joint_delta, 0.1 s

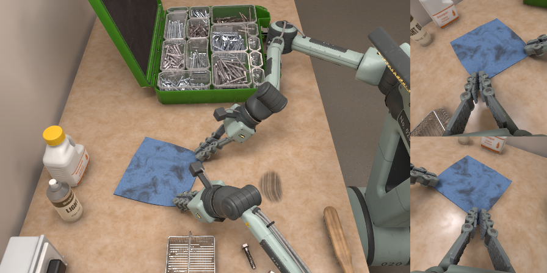R joints 91 35 -79 116 -127 85 71, 619 -47 876, 70 11 -70, 14 -99 -1, 6. L joints 89 49 -77 103 79 -59 -162, 669 101 876, 56 -44 -70, -62 -78 0, 3. Torso joints 217. Camera 568 570 1669, 4 -65 -76, -100 -1 -5

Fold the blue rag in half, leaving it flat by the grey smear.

R534499511503544524494501 L525503513509519465510497
